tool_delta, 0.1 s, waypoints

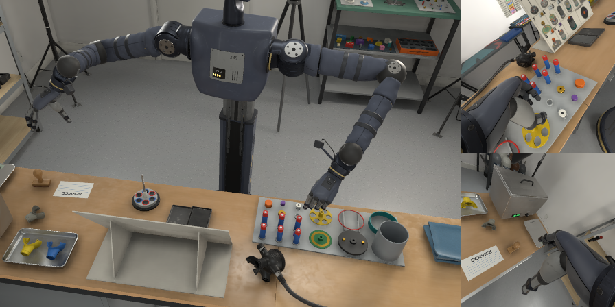R -598 878 1133, 0 100 0, -91 0 -42, 96, tips 15 -12 123, 21 106 124, 4 106 125, -13 107 122, -28 104 102. L 299 1039 935, -22 96 15, 56 0 83, 16, tips 15 -25 124, 15 -68 125, 6 -43 74, -10 -41 66, -22 -40 59. Base. Camera 1112, 2 66 75, 100 -3 0

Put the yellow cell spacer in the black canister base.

R500501500500500500500t500500500 L455524488499500502499t500500500i500500500m500500500r500500500l500500500 B500500500
